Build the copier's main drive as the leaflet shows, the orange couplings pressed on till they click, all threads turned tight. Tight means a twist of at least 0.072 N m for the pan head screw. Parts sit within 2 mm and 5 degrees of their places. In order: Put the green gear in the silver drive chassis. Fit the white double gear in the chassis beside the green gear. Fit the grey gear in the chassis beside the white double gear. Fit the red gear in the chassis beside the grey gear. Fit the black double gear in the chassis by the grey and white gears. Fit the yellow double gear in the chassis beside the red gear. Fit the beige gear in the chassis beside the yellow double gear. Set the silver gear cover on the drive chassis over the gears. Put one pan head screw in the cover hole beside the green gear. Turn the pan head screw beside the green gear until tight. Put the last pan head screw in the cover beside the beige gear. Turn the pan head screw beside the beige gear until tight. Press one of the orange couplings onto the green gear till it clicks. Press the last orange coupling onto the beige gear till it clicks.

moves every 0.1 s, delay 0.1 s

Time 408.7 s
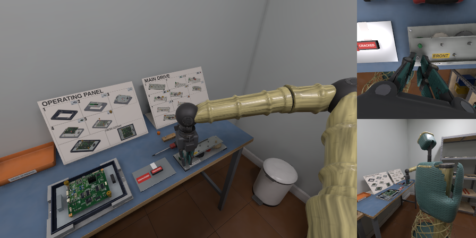C536 R509642366501600499597499524015e625560355 E480535

hold
hold
hold
R499491499
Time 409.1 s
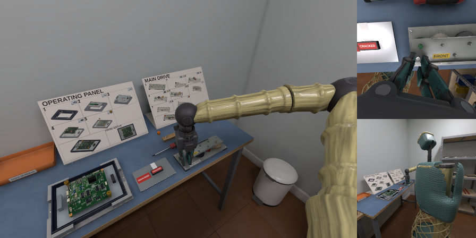C536 R509642366501600499597499523015e625560355 E480535

R498482501500499500540
R495474508500497500540
R492471515500493500539
R491478518500481500500e493495504
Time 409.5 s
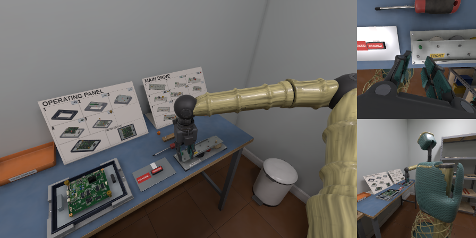C536 R507634369501600499596499527049e625556354 E480535

R491490519500470500500e493501506
R489498524500465500500e489503509
R486500529501464500500
R484500530501465500500
